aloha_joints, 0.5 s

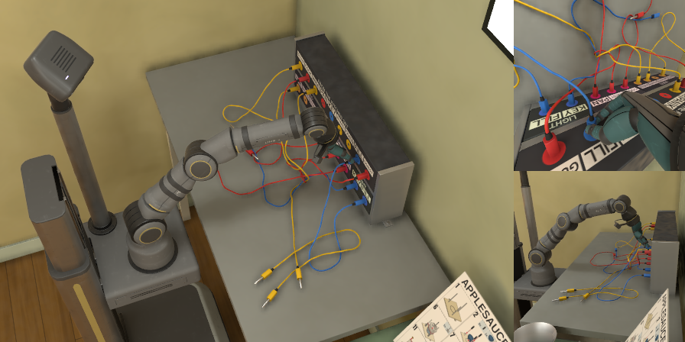R joints -4 37 -27 43 31 73 -135, 644 -76 169, 69 -45 -57, -4 76 -64, 1, tips 17 30 104, 14 50 105, 5 37 53. Torso joints 390. Base. Camera 10 -1135 1580, 20 61 -77, 94 -34 -2
[-0.072, 0.650, -0.476, 0.752, 0.534, 1.278, -2.350, 0.01, 0.017, 0.030, 0.104, 0.014, 0.050, 0.105, 0.005, 0.037, 0.053, 0.390, 0.000, 0.000, 0.000]

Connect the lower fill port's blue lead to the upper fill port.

[-0.102, 0.581, -0.480, 0.869, 0.519, 1.224, -2.376, 0.00, 0.016, 0.057, 0.090, 0.019, 0.022, 0.091, 0.005, 0.037, 0.053, 0.390, 0.000, 0.000, 0.000]
